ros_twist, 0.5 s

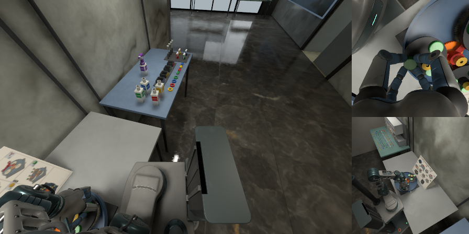R 309 84 135, 0 0 -100, 100 0 0, 30, tips 0 -24 156, 24 0 157, 0 24 157, -24 0 157. Base. Head -90 52. Camera -60 88 744, 0 -62 -79, -100 0 0

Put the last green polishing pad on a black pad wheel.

twist: {linear: {x: -0.001, y: 0.001, z: -0.022}, angular: {x: 0.00, y: 0.00, z: 0.00}}
gripper: {position: 0.015}
thumb: {thumb_x: 0.000, thumb_y: 0.000, thumb_z: 0.000}
index: {index_x: 0.000, index_y: 0.000, index_z: 0.000}
middle: {middle_x: 0.000, middle_y: 0.000, middle_z: 0.000}
ring: {ring_x: 0.000, ring_y: 0.000, ring_z: 0.000}
cmd_vel: {linear: {x: 0.000, y: 0.000}, angular: {z: 0.000}}
head: {pan: 0.00, tilt: 0.00}
